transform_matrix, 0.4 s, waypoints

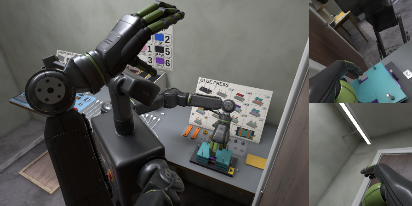R 57 -200 770, 91 15 -39, 39 4 92, 96, tips 15 -12 123, 21 106 124, 4 106 125, -13 107 122, -28 104 102. L 466 1 94, -1 -1 -100, 84 54 -1, 66, tips 15 -6 125, 24 -87 126, 6 -87 125, -10 -40 66, -21 -39 59. Base. Camera -157 -577 920, 38 74 -55, 87 -48 -4
right matrix: -0.156 0.393 0.906 0.057 0.987 0.036 0.154 -0.200 0.028 0.919 -0.394 0.770; gripper: 0.096; thumb: 0.015 -0.012 0.123; index: 0.021 0.106 0.124; middle: 0.004 0.106 0.125; ring: -0.013 0.107 0.122; little: -0.028 0.104 0.102
left matrix: -0.543 0.840 -0.009 0.466 0.840 0.543 -0.006 0.001 0.000 -0.011 -1.000 0.094; gripper: 0.066; thumb: 0.015 -0.006 0.125; index: 0.024 -0.087 0.126; middle: 0.006 -0.087 0.125; ring: -0.010 -0.040 0.066; little: -0.021 -0.039 0.059
base: 0.000 0.000 0.000

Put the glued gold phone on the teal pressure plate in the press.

right matrix: -0.156 0.393 0.906 0.057 0.987 0.037 0.154 -0.200 0.027 0.919 -0.394 0.770
left matrix: -0.543 0.839 -0.010 0.465 0.840 0.543 -0.005 0.000 0.001 -0.011 -1.000 0.101; thumb: 0.015 -0.007 0.125; index: 0.024 -0.087 0.125; middle: 0.006 -0.086 0.125; ring: -0.010 -0.041 0.065
